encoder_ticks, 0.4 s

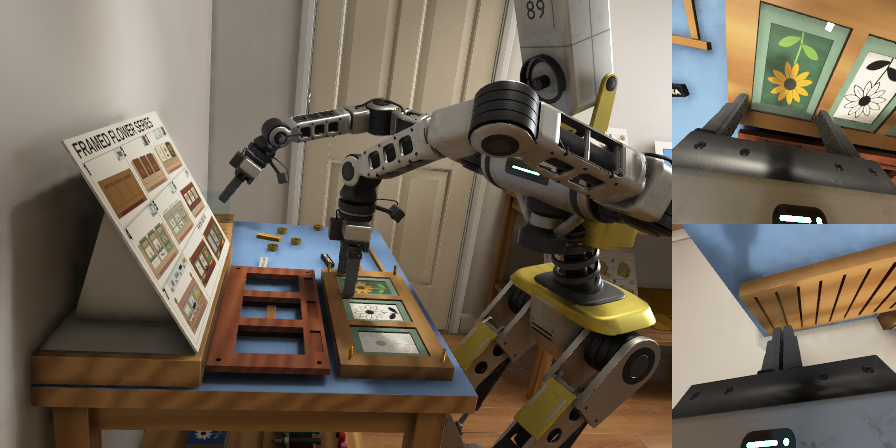R joints 110 63 -124 72 -90 44 -157, 597 -495 83, 56 -11 -82, 19 98 0, 2. L joints 112 -6 -122 81 -62 62 -120, 425 -71 35, 3 0 -100, 25 97 1, 92. Torso joints 286. Base. Camera 783 739 403, -36 -89 -28, -93 34 10
3296,2760,640,2866,1029,2554,262,2,3320,1978,658,2972,1344,2749,682,92,286,0,0,2048

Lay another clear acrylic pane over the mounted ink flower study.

3357,2802,644,2931,999,2611,282,0,3354,2000,684,2968,1383,2769,657,92,286,0,0,2048
